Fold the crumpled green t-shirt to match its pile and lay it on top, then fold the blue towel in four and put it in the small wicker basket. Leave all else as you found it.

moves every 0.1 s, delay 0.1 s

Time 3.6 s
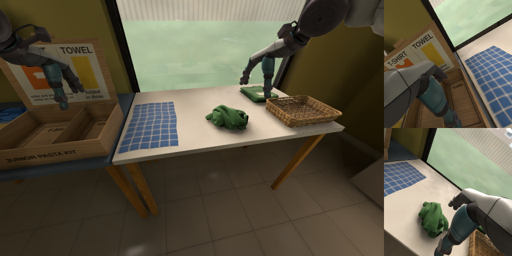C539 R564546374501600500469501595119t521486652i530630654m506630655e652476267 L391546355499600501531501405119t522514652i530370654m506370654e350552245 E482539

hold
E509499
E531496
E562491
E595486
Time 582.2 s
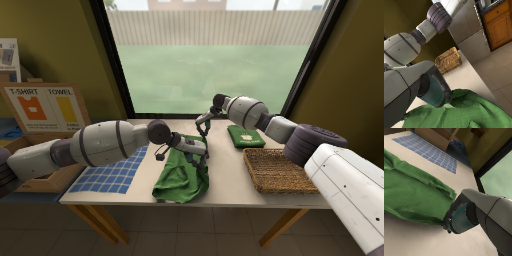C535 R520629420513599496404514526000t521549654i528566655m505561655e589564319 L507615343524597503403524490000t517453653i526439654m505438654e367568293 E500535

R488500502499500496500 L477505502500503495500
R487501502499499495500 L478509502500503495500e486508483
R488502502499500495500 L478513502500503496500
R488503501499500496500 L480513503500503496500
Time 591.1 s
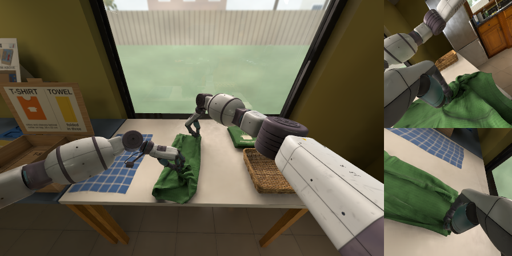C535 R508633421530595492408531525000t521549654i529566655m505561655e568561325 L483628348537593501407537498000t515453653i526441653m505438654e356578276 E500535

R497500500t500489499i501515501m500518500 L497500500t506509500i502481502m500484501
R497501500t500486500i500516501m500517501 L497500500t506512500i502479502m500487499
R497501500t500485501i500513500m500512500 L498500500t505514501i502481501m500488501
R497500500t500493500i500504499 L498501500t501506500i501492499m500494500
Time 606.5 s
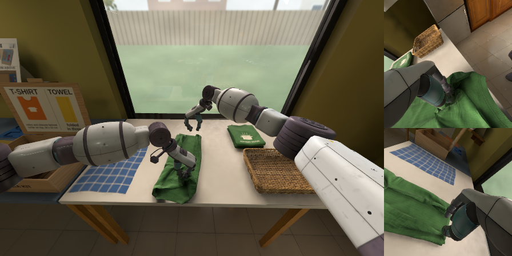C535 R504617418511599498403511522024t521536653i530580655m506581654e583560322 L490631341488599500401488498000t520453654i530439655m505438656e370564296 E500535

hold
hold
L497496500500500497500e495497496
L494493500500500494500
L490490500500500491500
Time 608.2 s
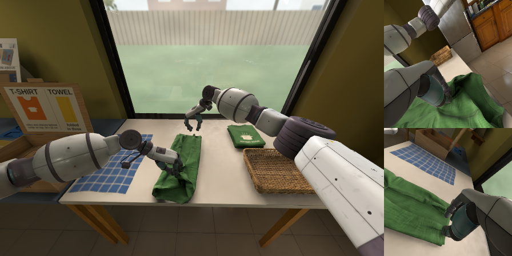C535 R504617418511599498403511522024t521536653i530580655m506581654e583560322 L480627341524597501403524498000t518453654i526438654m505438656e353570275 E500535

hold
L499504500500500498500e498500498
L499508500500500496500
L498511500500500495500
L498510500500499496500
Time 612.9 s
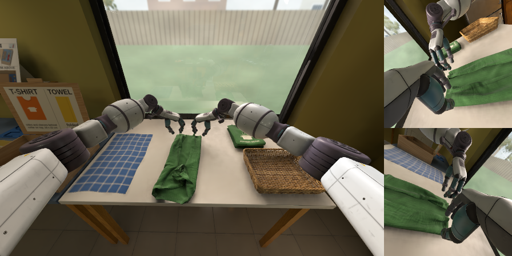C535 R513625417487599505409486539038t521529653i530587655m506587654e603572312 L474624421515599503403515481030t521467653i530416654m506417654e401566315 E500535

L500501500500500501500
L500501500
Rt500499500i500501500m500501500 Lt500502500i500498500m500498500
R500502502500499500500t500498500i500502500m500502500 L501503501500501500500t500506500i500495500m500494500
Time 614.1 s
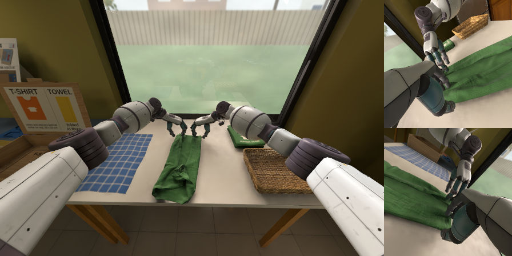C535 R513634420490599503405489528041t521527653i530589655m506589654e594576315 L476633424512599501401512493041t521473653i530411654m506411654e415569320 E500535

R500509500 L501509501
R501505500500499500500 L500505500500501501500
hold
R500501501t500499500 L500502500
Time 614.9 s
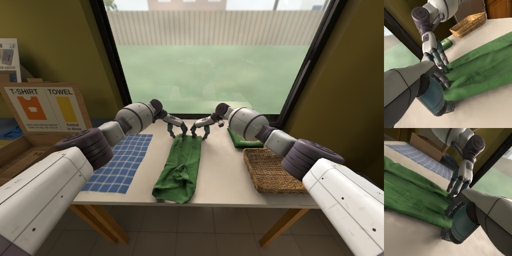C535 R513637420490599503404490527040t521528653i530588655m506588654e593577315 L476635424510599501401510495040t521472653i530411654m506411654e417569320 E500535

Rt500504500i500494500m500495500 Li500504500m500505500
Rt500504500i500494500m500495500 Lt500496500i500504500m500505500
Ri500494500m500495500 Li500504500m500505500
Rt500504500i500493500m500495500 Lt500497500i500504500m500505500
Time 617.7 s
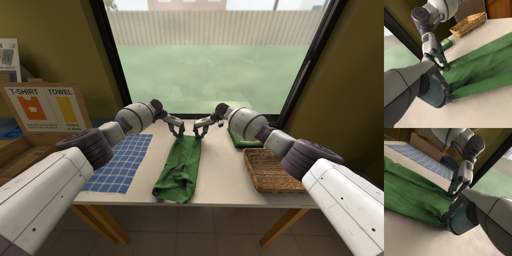C535 R513637420490599503404489527000t520546654i532562655m506563655e592577315 L476635424511599501401511495000t519454653i526436655m506439653e417569320 E500535

R499501500 L502503500
L502503500
R499502501
R499502501 L501503500
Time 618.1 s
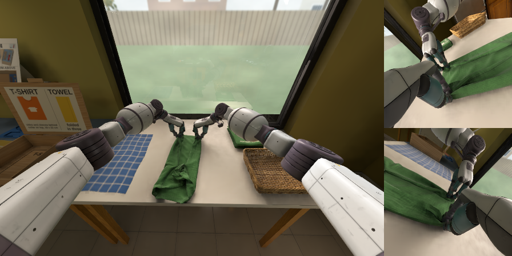C535 R513637420490599503404489527000t520546654i532562655m506563655e592577315 L477635424511599501401511495000t519454653i526436655m506439653e418569321 E500535

L502503500
R499502501
R499502501
L501503500
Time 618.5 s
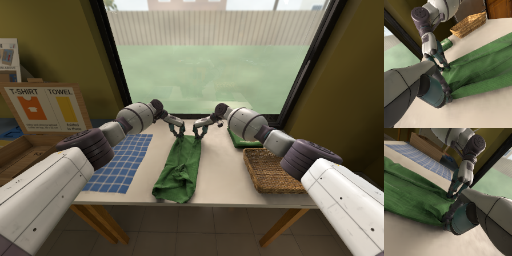C535 R512637420490599503404489527000t520546654i532561655m506563655e592577315 L477635424511599501401511495000t519454653i526436655m506439653e418569321 E500535

R499502500
Re501497501 L501504500
hold
L501503500
R500502501
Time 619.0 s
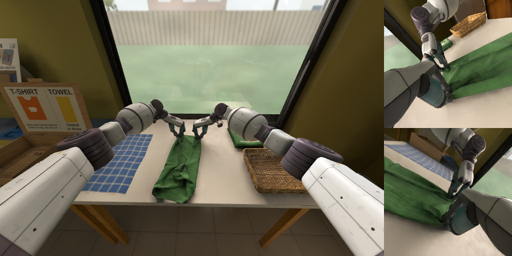C535 R512637420490599503404489527000t520546654i532561655m506563655e592576315 L477635424511599501401511495000t519454653i526436655m506439653e418569321 E500535

R500501501
R500498499501500500500 L500500499500499499500
R500493497502501501500 L500495498501499498500e485498496
R500487495503501502500 L498489495502499498500
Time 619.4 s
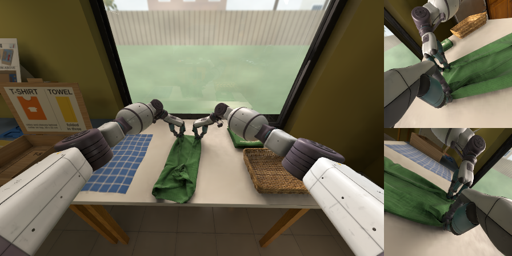C535 R512635419489599504404489527000t520546654i532561655m506563655e594576314 L477635423512599502401512494000t519454653i526436655m506439653e415569319 E500535

R500482494503501503500 L498482494503499497500
R500480493504500503500 L498480493503499496500
R500482493504500502500 L498482493503498496500
R501486495503501502500 L498486495503499497500
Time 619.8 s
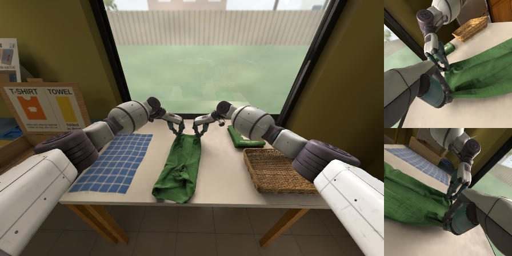C535 R512627417486599510405484527000t520546654i532561655m506563655e602575312 L477627421516598507402516493000t519454653i526436655m506439653e404568316 E500535

R501490496502501502500 L498490497502499497500
R500495498 L500495499
L500499500
hold
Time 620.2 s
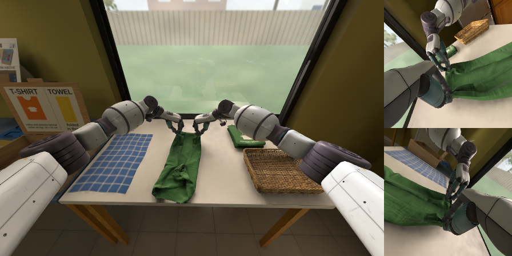C535 R512625416484598512406482528000t520546654i532561655m506563655e604575310 L477624420518598509402519492000t519454653i526436655m506439653e400569314 E500535

hold
hold
hold
hold
R500500500
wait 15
R500493493502500501500e510496496 L498493494502501499500
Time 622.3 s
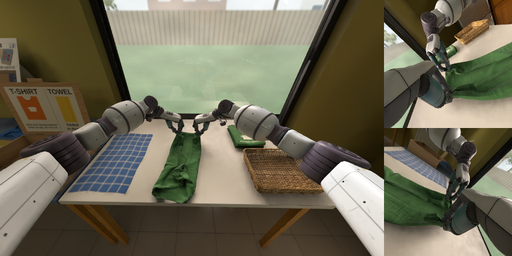C535 R512625416484598512406482528000t520546654i532561655m506563655e604575310 L477624420518598508402519492000t519454653i526436655m506439653e400569314 E500535

R499486485504501502500 L497486487504501498500
R499478476507502502500 L494479478506501496500
R497476468509502503500 L493477470508501495500e455500475
R496478464509502503500 L491479466508501495500
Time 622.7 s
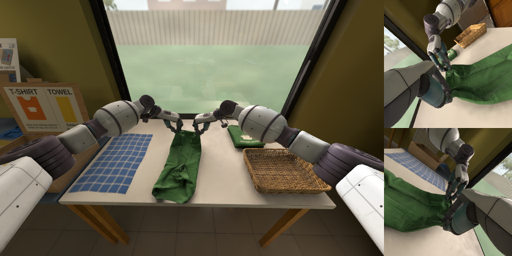C535 R511617407482596522407476528000t520546654i532561655m506563655e616573304 L475616412523596517403524496000t519454654i526436655m506440653e386569307 E500535

R495484462509502502500e533496478 L492483465508502495500
R494489462508501501500e529495479 L493488464508502497500
R494490461508500500500e525495481 L493490463508501498500
R493492459508500500500e522497481 L493492461508501498500
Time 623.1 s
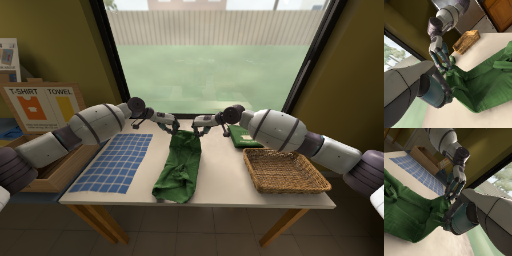C535 R509610391482592535408472526000t520546654i532561655m505563655e629571294 L472610397527592529404528501000t519454654i526436655m506440653e368569293 E500535

R493494459507500500500 L493495460507501498500
R494496466506500499500 L495496467506501498500
R496499476504500499500 L496499476504501499500
R497501488 L498501488
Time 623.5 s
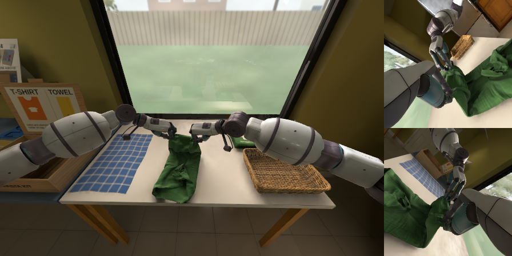C535 R506609378483588544408470524000t520546654i532561655m505563655e635572290 L470608384529588537405530504000t519454654i526436655m506440653e359569284 E500535

R500501497500500500500
hold
hold
hold
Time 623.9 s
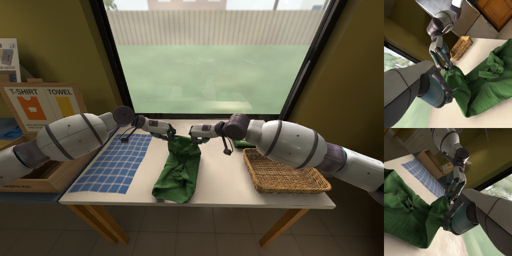C535 R506609376483588544408470524000t520546654i532561655m505563655e636573287 L469608382529588537405530505000t519454654i526436655m506440653e357569281 E500535

hold
B493501500
B480503500
B465505500
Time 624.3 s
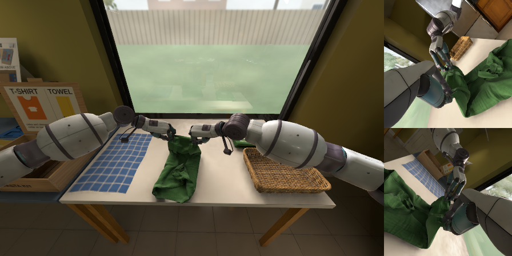C535 R506610375483588543408470524000t520546654i532561655m505563655e636572286 L469609381529588536405530504000t519454654i526436655m506440653e357569279 E500535

B453507499
B444508499
B441509499
B444508500
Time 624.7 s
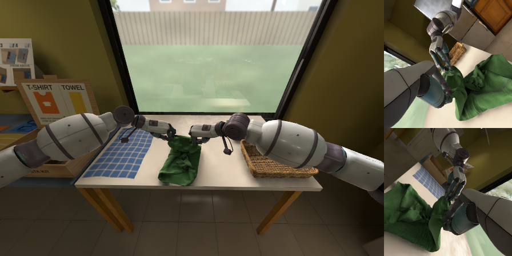C535 R506609376483588544408470524000t520546654i532561655m505563655e636573288 L469608382529588537405530505000t519454654i526436655m506440653e357570282 E500535

R500501502 B451507499
B462506499
B475504500
hold
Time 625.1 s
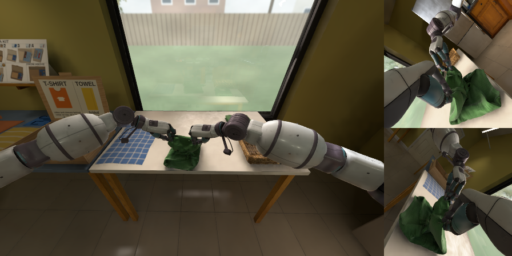C535 R506608377483588545408470524000t520546654i532561655m505563655e636573289 L470608382529588537405530505000t519454654i526436655m506440653e357570282 E500535

hold
hold
hold
hold
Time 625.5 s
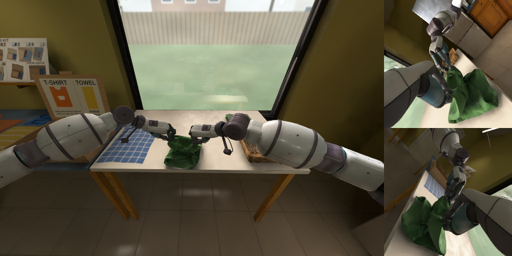C535 R506609376483588544408470524000t520546654i532561655m505563655e636573287 L469609381529588537405530505000t519454654i526436655m506440653e357569280 E500535

hold
hold
hold
hold
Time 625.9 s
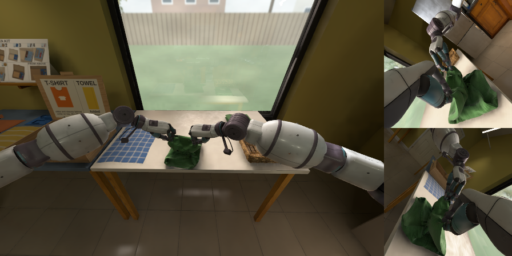C535 R506609376483588544408470524000t520546654i532561655m505563655e636573288 L469608382529588537405530505000t519454654i526436655m506440653e357570281 E500535

hold
hold
R499500495503500500500 L499500495503500499500
R499501491506499500500 L498501492506501498500
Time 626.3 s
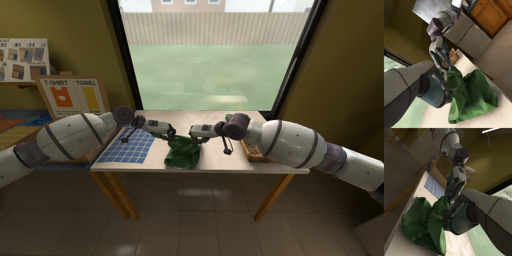C535 R506609376483587545408470524000t520546654i532561655m505563655e636573287 L469608381530587538405530505000t519454654i526436655m506440653e356570280 E500535

R498503487510498499500 L496503487510502498500
R497504484513497499500 L495503484513503497500
R497506482514497500500 L495506483514503496500
R498507484514498500500 L496507484513503496500
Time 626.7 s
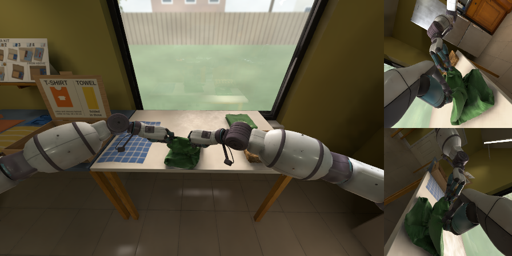C535 R505610370482578559407467515000t520547654i532561655m505563655e639579281 L468609376535578552407533514000t519454654i526436655m506440653e351574271 E500535

R498509486514498500500 L496509486513502496500
R498510487515497499500 L497510488514502496500e492514476
R498512488515498498500 L497512488514502497500
R498514489514500498500 L498514488514501497500
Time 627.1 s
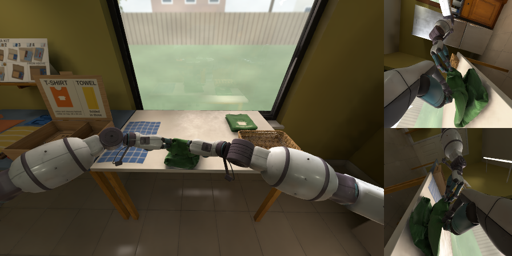C535 R504613365480566572406466505000t520547654i532562655m505563655e640586275 L467612371540566563409534523000t519454654i526436655m506440653e348579262 E500535

R498518489514500498500 L498519489514500497500
R498519491514500498500 L499520491514500498500
R499517494512501499500 L500517493512500499500
R500513496509501499500 L499513496508500499500
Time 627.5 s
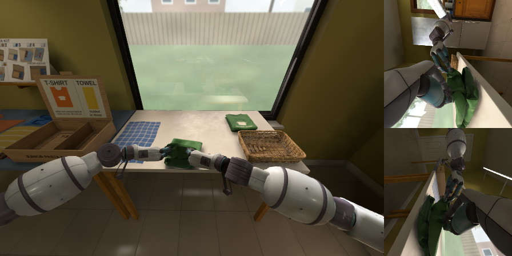C535 R503620362482549585405469498000t520547654i532562655m505563655e638604263 L466620367542549576410531530000t519454654i526436655m506440653e348592250 E500535

R500508497 L499508498504500499500
hold
hold
R500500501500500500500
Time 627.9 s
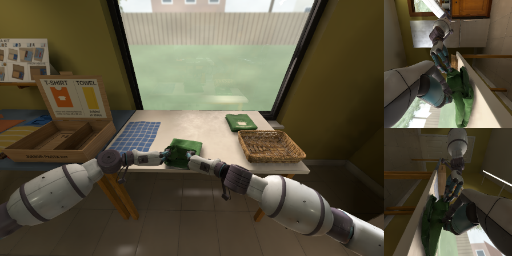C535 R503622361483546587405470497000t520547654i532562655m505563655e637607260 L466622367543546578410531531000t519454654i526436655m506440653e349595248 E500535

hold
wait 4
R500501499
R500506499 L500504499e499499500
R500510498 L500508499
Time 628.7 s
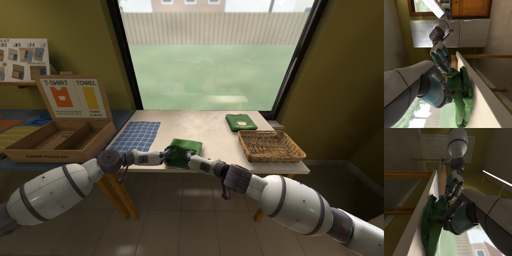C535 R503622361483546587405470497000t520547654i532562655m505563655e637607260 L466622367543546578410531531000t519454654i526436655m506440653e349595248 E500535

R500513498 L500510498
R500513498 L500509498
R500513498 L500509498
R500512498 L500509498
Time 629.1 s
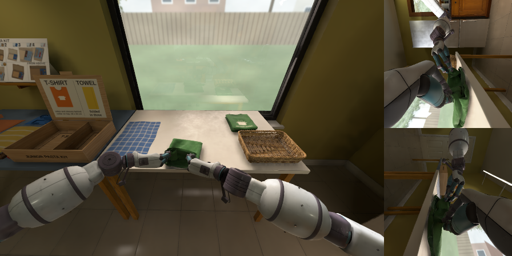C535 R503628360483546587405469497000t520547654i532562655m505563655e636611257 L466625366543546578410531531000t519454654i526436655m506440653e349597246 E500535

R500507499 L500506499
R500503499
hold
hold
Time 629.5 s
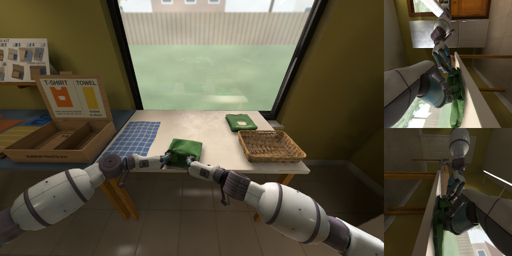C535 R503631359483546587405470497000t520547654i532562655m505563655e635612256 L466628365543546578410531531000t519454654i526436655m506440653e350598246 E500535

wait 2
Ri496482492
Rt503523491i497488495m501495496 Lt505478492i503515494m500502499
Rt502507496i498502499m500506498 Lt504493497i503500499m500492501
Rt501493499i496515500m500514499 Lt502507499i503487499m500484501
Rt502489500i498517501m500513500 Lt501510500i501485501m500483501
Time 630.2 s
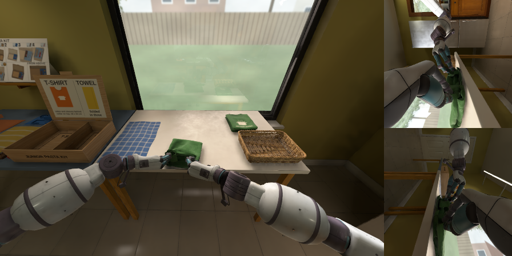C535 R503631359483546587405470497000t520548652i531566655m506569653e635612256 L466627365543546578410531531000t520453652i529433655m506433654e350598246 E500535

Rt502486501i498519500m500512501 Lt501513501i501483500m500487501
Rt501492501i499508500m500505501 Lt501507501i501493500m500495501
Rt500498500i500501499 Lt500502500
Lt500499500i500502500
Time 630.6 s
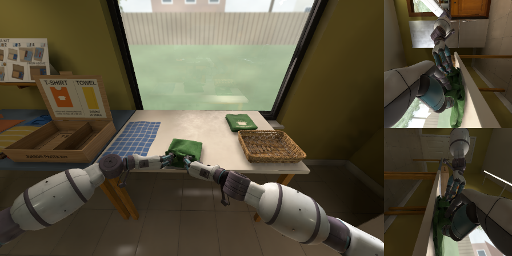C535 R503631359483546587405470497025t522535653i529581655m505580655e635612256 L466627365543546578410531531024t521464653i530419655m506421655e350598246 E500535

L500501500
hold
R501501500 L499500500
L499500500
hold
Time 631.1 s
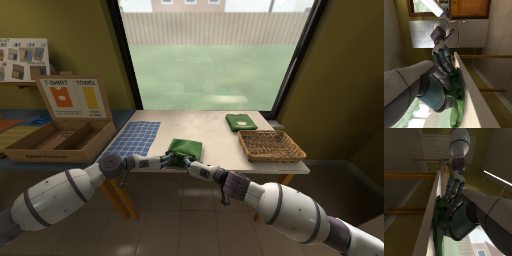C535 R503631359483546587405470497023t521536653i530580654m505580655e636612255 L466628365543546578410531531022t521463653i530421655m506421655e350598246 E500535

hold
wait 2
R499499495t500498500i500502500m500502500 L499499495497500500500t500502500i500498500m500498500
R499497489t500494500i500506500m500505500 L498497490494500501500t500505500i500495500m500495500
R498496483t500491500i500509500m500509500 L497493485490500502500t500508500i500492500m500492500
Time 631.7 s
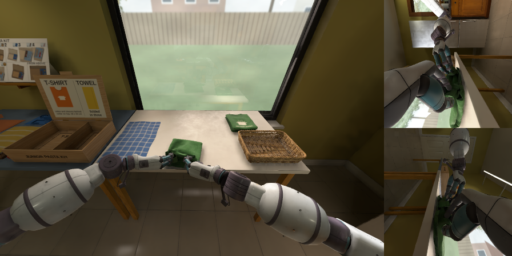C535 R503631358483546587405469497024t521536653i530580654m505581655e636612254 L465628364543549576410531530024t521464653i530420655m506420655e348595246 E500535

R498495481t500489500i500511500m500511500e503502491 L496492483487500502500t500510500i500490500m500490500e484465506
R499495486497502504500t500489500i500511500m500511500e501505490 L497493488487498501500t500511500i500489500m500489500e487467508
R500494492494505507500t500490500i500510500m500510500 L499494493488496501500t500512500i500489500m500489500e491472509
R500495495492506509500t500493500 L501493496488495501500i500492500
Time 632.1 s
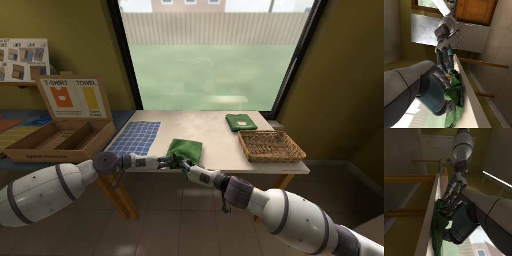C535 R503628352483548586406466500050t521523653i530593654m505593655e636615250 L464625358540562568409534522047t521476653i530408655m506408655e343581249 E500535

R500494496492506510500 L501492497488495501500
R501495496492506510500 L501492497488495500500
R501495496492506510500 L501493497488494500500
R501494497492506510500 L500493498488494501500
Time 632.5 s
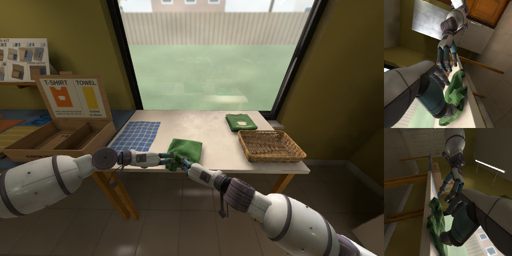C535 R503627349483555582412455512059t521518653i530598654m505598655e633619246 L464623356535572560407536511060t521482653i530402655m506402655e341574252 E500535

R501494498492506510500 L501493498488494501500
R502496498492506510500 L501494498488495500500
R502496498492506510500 L501494499488495500500
R501495499492506510500 L501494500488494500500
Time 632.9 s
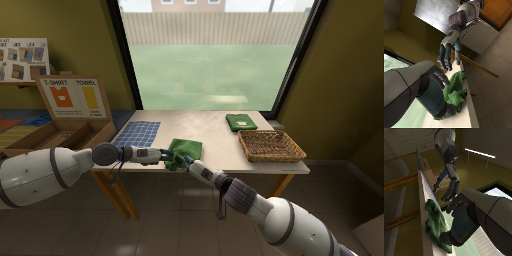C535 R503625348481562576421444526059t521518653i530598654m505598655e630625240 L464621355529582549407536496060t521482653i530402655m506402655e341568255 E500535

R501495499492507510500 L502494500489494500500e502490509
R501496500491507510500 L501496500489494501500
R501497500492506509500 L500497501488494501500
R501497500492506509500 L500498501489494499500
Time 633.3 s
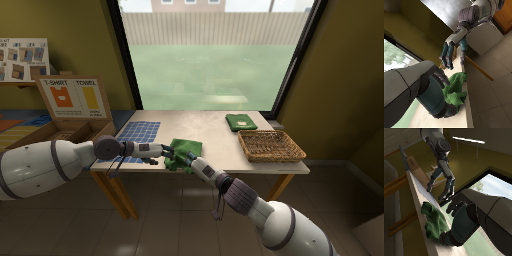C535 R504623347477569568435437542059t521518653i530598654m505598655e623633235 L464619354524591535408532480060t521482653i530402655m506402655e342564260 E500535

R501498500493506509500 L501499501491493497500
R500497501494505508500 L500500500494491495500
R499498501494504507500 L500500500496489493500
R499497501494504507500 L500500500497489492500
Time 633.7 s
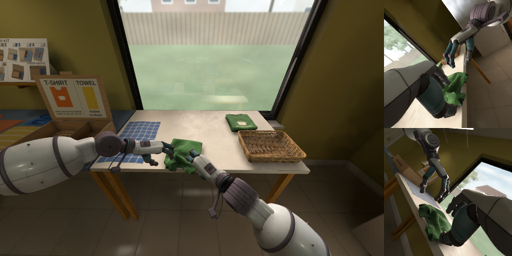C535 R504622347473573563447435554059t521518653i530598654m505598655e617637232 L464619354526593526413534465060t521482653i530402655m506402655e342564259 E500535

R500499501494505506500 L500500500497489492500
R500498501495505506500 L500501500497488492500
R500498501495504507500 L501501500497488492500
R499498501494504507500e489507497 L501500500497489492500
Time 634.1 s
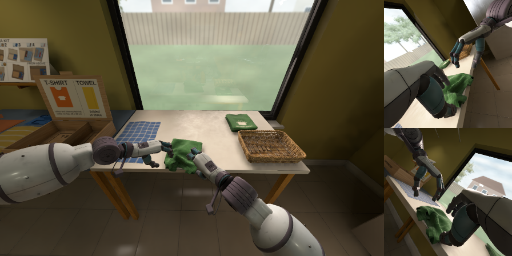C535 R504622347471575559456435562059t521518653i530598654m505598655e613640231 L465619354531591527423541451060t521482653i530402655m506402655e340565257 E500535

R499499502494504507500 L501501500497489492500
R499499502495504507500 L501501500497488492500
R499499502494505506500 L501501499497488492500
R499499502494505506500 L501501500497488492500
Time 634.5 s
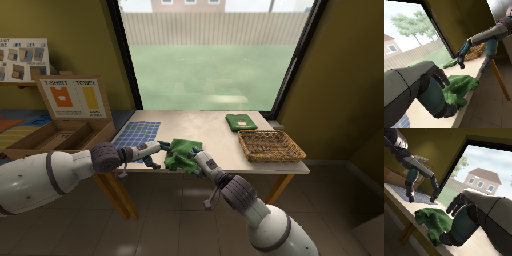C535 R503621348465577553468437571059t521518653i530598654m505598655e606645229 L466619354538588528440547435060t521482653i530402655m506402655e340573251 E500535

R498499502494504507500 L502501500497488492500
R499499502495504507500 L502502500497488492500
R499499503495505507500 L502502501498488492500
R498499503494505506500 L502501501498488492500
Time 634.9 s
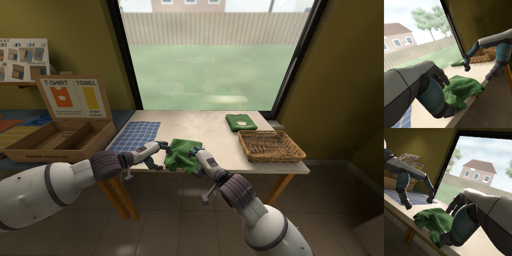C535 R502621349460578549480440578059t521518653i530598654m505598655e599648227 L466619354544584531459549423060t521482653i530402655m506402655e343585245 E500535

R498499503494504506500 L502501500497488492500e509527489
R498499503495504507500 L503502500497489492500
R498500504494505507500 L503502501497489493500
R497500504494505507500 L503501501497488493500
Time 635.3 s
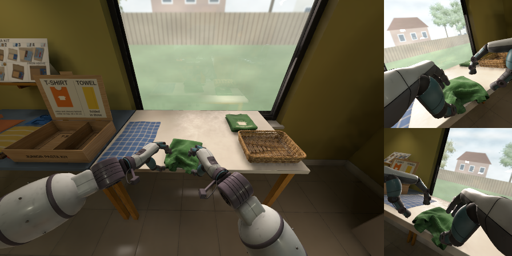C535 R501620350455577545491446584059t521518653i530598654m505598655e591651227 L468619355548580535478550416060t521482653i530402655m506402655e347596241 E500535

R498500504495504506500 L503501501497488493500
R498500503496503505500 L503502501498491494500
R499500503497502504500 L502501501499493496500
R499500502498502502500
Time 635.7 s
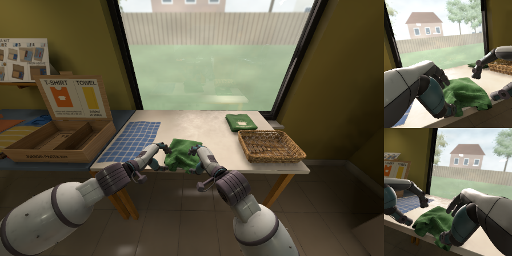C535 R500620351451576542500452588059t521518653i530598654m505598655e585653227 L469619356550577539496547412060t521482653i530402655m506402655e353607237 E500535

L501501500500499499500
hold
hold
R500502500 L500501500m500499500
